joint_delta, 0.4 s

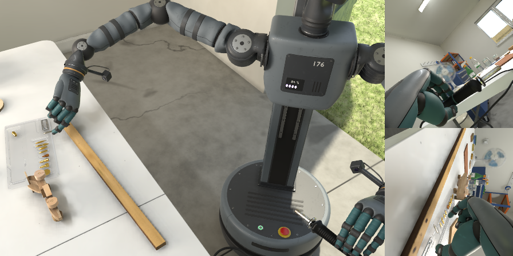R joints 47 112 -72 70 -14 36 51, 337 -670 45, 43 -59 -68, 80 59 0, 39, tips 15 9 124, 15 83 125, 6 44 74, -10 40 66, -21 39 59. L joints 57 56 -66 104 153 10 -85, 575 95 69, 69 -44 -58, -45 37 -82, 15, tips 14 -30 124, 20 -61 125, 3 -60 125, -13 -59 121, -28 -57 109. Torso joints 486. Camera 1064 -104 771, -73 -17 -67, -22 98 0

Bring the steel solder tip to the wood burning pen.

R523507467524515478476476t500517500i500481500m500500500r500500500l500500500 L501500499500501501500485t502481493i500511496m500506497r500502499
